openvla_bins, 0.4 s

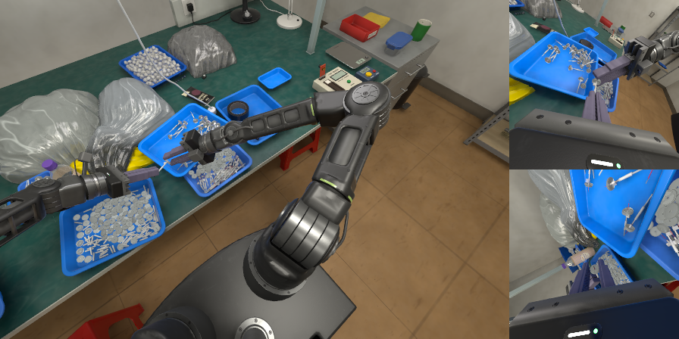R -281 -36 750, -88 27 38, 47 59 66, 20. L -327 6 725, 63 -22 74, 76 38 -53, 1. Camera 779, 0 -52 -86

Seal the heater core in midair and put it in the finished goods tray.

124 133 126 125 126 125 0 132 122 130 133 131 124 1
